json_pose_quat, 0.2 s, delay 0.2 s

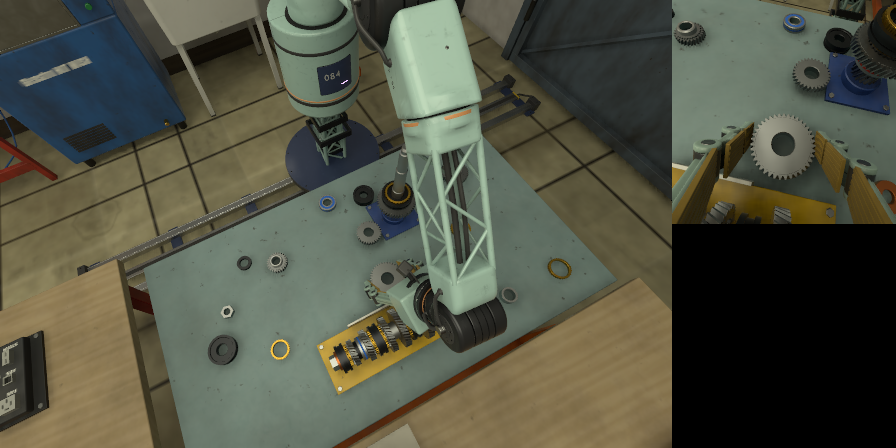R 820 -199 787, -53 -4 -85, -9 100 0, 91. Camera 1006 -376 1618, -42 14 -90, 45 89 -7
{"arm": {"position": [0.820, -0.199, 0.787], "rotation": [0.278, 0.044, -0.960, 0.011], "gripper": 0.091}}

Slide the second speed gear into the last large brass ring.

{"arm": {"position": [0.774, -0.186, 0.864], "rotation": [0.276, 0.044, -0.960, 0.011], "gripper": 0.080}}
